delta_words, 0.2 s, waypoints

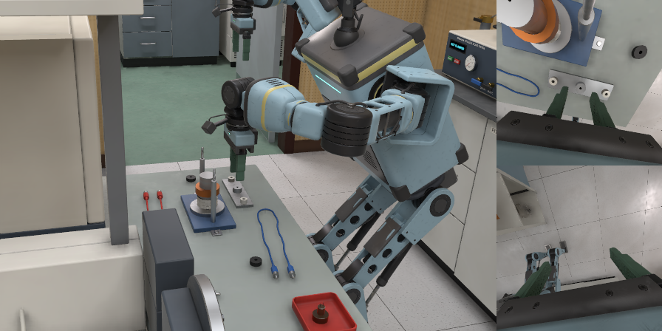R -5 501 2011, 0 100 0, -30 0 95, 110. L -1 650 1381, -1 100 -1, -30 1 95, 41. Base. Camera 716, 2 42 91, 100 -4 0

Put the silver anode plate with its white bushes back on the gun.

R right 0 L right 3 down 16 away 5 cw 1 B500500500
